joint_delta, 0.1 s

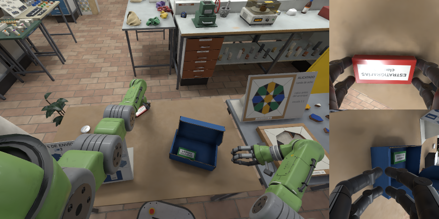R joints 35 -19 81 27 104 -153 -50, 418 -257 128, -2 72 -69, 5 69 72, 3, tips 18 -9 147, 18 9 146, -18 9 146, -18 -10 146. L joints 9 48 8 21 18 -84 -17, 667 320 17, 8 12 -99, -83 55 0, 100, tips 18 57 147, 18 -59 147, -18 -59 147, -18 58 147. Torso joints 766. Base. Camera 108 17 806, 60 14 -79, 22 -97 0

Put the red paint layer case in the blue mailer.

R500500500500500500500501t500500500i500500500m500501500r500500500 L500500500500500500500495t500500500i500507500m500507500r500492500 B500500500
